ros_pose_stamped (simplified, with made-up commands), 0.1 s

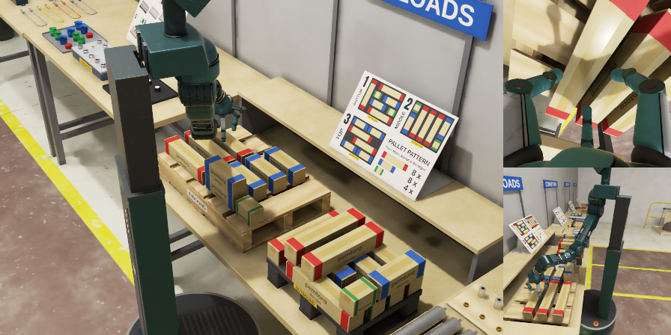R 286 484 198, 0 0 -100, -96 -27 0, 84, tips 0 -51 152, 43 25 152, -43 25 152. Base. Camera -314 -1627 1520, 27 78 -56, 95 -33 -1
pose: {position: {x: 0.2855, y: 0.4843, z: 0.1976}, orientation: {x: -0.798, y: 0.603, z: -0.001, w: 0.002}}
gripper: {position: 0.0836}
thumb: {thumb_x: 0.0000, thumb_y: -0.0506, thumb_z: 0.1524}
index: {index_x: 0.0432, index_y: 0.0249, index_z: 0.1525}
middle: {middle_x: -0.0432, middle_y: 0.0249, middle_z: 0.1523}
base: {forward: 0.0000, left: 0.0000, turn_left: 0.000}

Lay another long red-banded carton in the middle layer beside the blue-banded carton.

pose: {position: {x: 0.2900, y: 0.4851, z: 0.1925}, orientation: {x: -0.798, y: 0.603, z: 0.000, w: 0.001}}
gripper: {position: 0.0858}
thumb: {thumb_x: 0.0000, thumb_y: -0.0516, thumb_z: 0.1524}
index: {index_x: 0.0452, index_y: 0.0259, index_z: 0.1525}
middle: {middle_x: -0.0452, middle_y: 0.0259, middle_z: 0.1523}
base: {forward: 0.0002, left: 0.0000, turn_left: 0.000}
